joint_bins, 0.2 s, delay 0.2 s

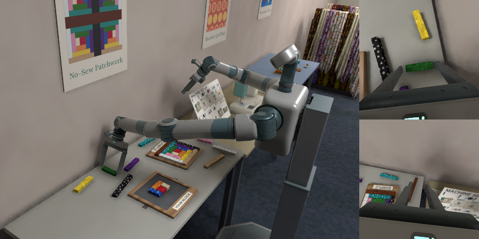R joints 77 43 -60 114 -123 97 60, 695 -238 313, 57 0 -82, -1 -100 0, 45. L joints 75 17 -90 31 -117 81 106, 810 389 28, 2 40 -92, 100 -6 0, 115. Torso joints 745. Base. Camera -167 1520 1106, 40 -79 -46, -87 -48 7

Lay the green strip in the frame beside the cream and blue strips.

128 128 128 128 128 128 128 89 128 128 128 129 128 128 130 184 128 128 128 128
